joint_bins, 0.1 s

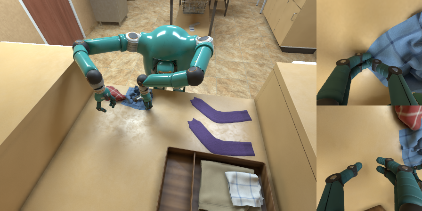R joints 98 76 -75 101 101 -88 -104, 485 -277 136, 0 0 -100, -87 49 0, 33, tips 0 -25 145, 12 25 147, -12 25 146. L joints 110 21 -91 101 -88 72 -33, 344 -87 14, 2 1 -100, -71 -71 -2, 0, tips 0 2 141, 12 -3 143, -12 -4 143. Torso joints 459. Base. Camera 1015 179 878, -62 -17 -77, -21 98 -5

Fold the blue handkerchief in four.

128 128 128 128 128 128 128 66 128 128 128 128 128 128 128 128 128 128 128 128 128 128 128 128 0 128 127 128 128 129 128 128 129 128 128 128 128 128
